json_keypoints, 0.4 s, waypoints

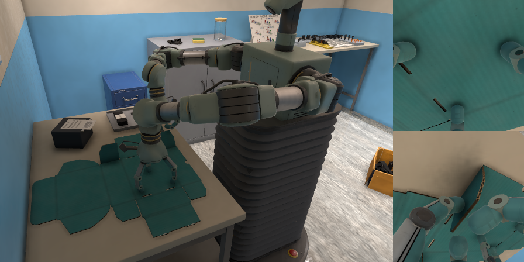R 437 -132 50, 0 34 -94, 0 94 34, 10, tips 0 -1 147, 16 9 108, -16 9 109. L 540 70 17, 0 0 -100, 1 -100 0, 100, tips 0 57 147, 50 -29 146, -51 -31 146. Base. Camera 726 757 602, -38 -78 -50, -91 42 3
{"right": {"points": [437.2, -173.3, 162.6, 437.5, -146.5, 44.6, 437.3, -118.4, 54.8], "thumb": [0.0, -0.9, 146.9], "index": [16.5, 9.5, 108.2], "middle": [-16.4, 9.4, 108.7]}, "left": {"points": [540.5, 69.7, 136.6, 541.3, 9.9, 16.4, 539.7, 130.3, 16.8], "thumb": [0.0, 57.1, 146.5], "index": [49.6, -29.1, 145.7], "middle": [-51.2, -31.3, 145.9]}, "base": [0.0, 0.0, 0.000]}

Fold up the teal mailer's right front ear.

{"right": {"points": [437.5, -163.6, 170.4, 437.4, -136.9, 52.5, 437.3, -108.8, 62.6], "thumb": [0.0, 0.5, 146.6], "index": [16.1, 9.8, 109.0], "middle": [-15.9, 9.7, 108.6]}, "left": {"points": [540.0, 70.5, 126.9, 540.3, 10.3, 7.0, 538.3, 130.2, 6.8], "thumb": [0.0, 58.5, 146.8], "index": [50.3, -29.1, 146.3], "middle": [-50.3, -29.3, 146.9]}, "base": [0.1, 0.1, 0.000]}
